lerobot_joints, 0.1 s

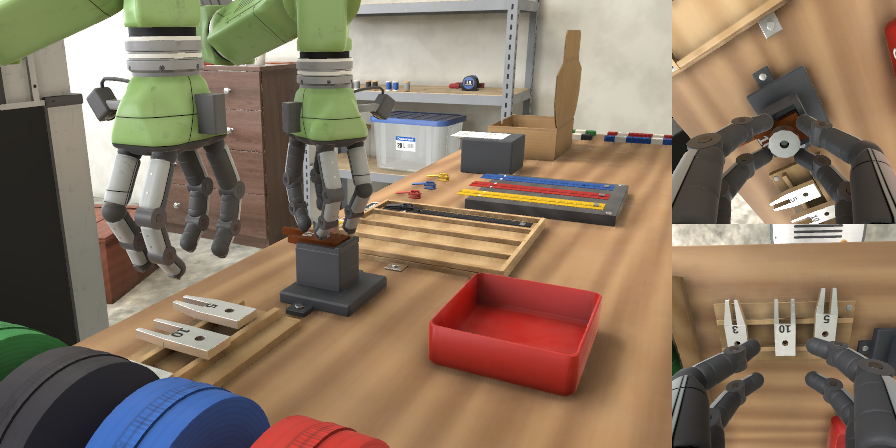R joints -5 -29 55 81 51 -136 -34, 409 -168 112, 0 0 -100, -1 100 0, 42, tips 18 -29 146, 18 29 147, -18 29 147, -18 -29 147. L joints -24 -11 43 72 132 131 -53, 439 35 89, 0 0 -100, 87 -50 0, 21, tips 19 18 146, 18 -18 147, -18 -18 147, -18 18 147. Torso joints 805. Base. Camera 779 -559 289, -46 84 -29, 88 48 -1
{"right_j1.pos": -5.4, "right_j2.pos": -28.8, "right_j3.pos": 54.8, "right_j4.pos": 81.1, "right_j5.pos": 50.9, "right_j6.pos": -136.0, "right_j7.pos": -34.1, "right_grip.pos": 33, "right_thumb_x.pos": 18.4, "right_thumb_y.pos": -28.9, "right_thumb_z.pos": 146.3, "right_index_x.pos": 18.4, "right_index_y.pos": 28.6, "right_index_z.pos": 146.8, "right_middle_x.pos": -18.4, "right_middle_y.pos": 28.6, "right_middle_z.pos": 146.8, "right_ring_x.pos": -18.4, "right_ring_y.pos": -28.6, "right_ring_z.pos": 146.8, "left_j1.pos": -24.3, "left_j2.pos": -10.8, "left_j3.pos": 42.8, "left_j4.pos": 72.0, "left_j5.pos": 132.5, "left_j6.pos": 130.9, "left_j7.pos": -52.9, "left_grip.pos": 16, "left_thumb_x.pos": 18.7, "left_thumb_y.pos": 18.4, "left_thumb_z.pos": 146.4, "left_index_x.pos": 18.4, "left_index_y.pos": -18.1, "left_index_z.pos": 146.6, "left_middle_x.pos": -18.4, "left_middle_y.pos": -18.5, "left_middle_z.pos": 147.0, "left_ring_x.pos": -18.4, "left_ring_y.pos": 18.2, "left_ring_z.pos": 146.8, "t1.pos": 805.0, "forward.pos": 0.0, "left.pos": 0.0, "turn_left.pos": 0.0}

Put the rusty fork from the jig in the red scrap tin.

{"right_j1.pos": -5.4, "right_j2.pos": -28.8, "right_j3.pos": 54.8, "right_j4.pos": 81.2, "right_j5.pos": 50.9, "right_j6.pos": -136.0, "right_j7.pos": -34.1, "right_grip.pos": 33, "right_thumb_x.pos": 18.4, "right_thumb_y.pos": -29.6, "right_thumb_z.pos": 146.4, "right_index_x.pos": 18.4, "right_index_y.pos": 29.0, "right_index_z.pos": 146.9, "right_middle_x.pos": -18.4, "right_middle_y.pos": 29.0, "right_middle_z.pos": 146.9, "right_ring_x.pos": -18.4, "right_ring_y.pos": -29.0, "right_ring_z.pos": 146.9, "left_j1.pos": -24.3, "left_j2.pos": -12.4, "left_j3.pos": 46.9, "left_j4.pos": 68.4, "left_j5.pos": 133.6, "left_j6.pos": 129.2, "left_j7.pos": -82.8, "left_grip.pos": 14, "left_thumb_x.pos": 18.7, "left_thumb_y.pos": 16.4, "left_thumb_z.pos": 146.4, "left_index_x.pos": 18.4, "left_index_y.pos": -15.1, "left_index_z.pos": 146.6, "left_middle_x.pos": -18.4, "left_middle_y.pos": -14.5, "left_middle_z.pos": 147.0, "left_ring_x.pos": -18.4, "left_ring_y.pos": 15.2, "left_ring_z.pos": 146.8, "t1.pos": 805.0, "forward.pos": -0.1, "left.pos": 0.0, "turn_left.pos": 0.0}
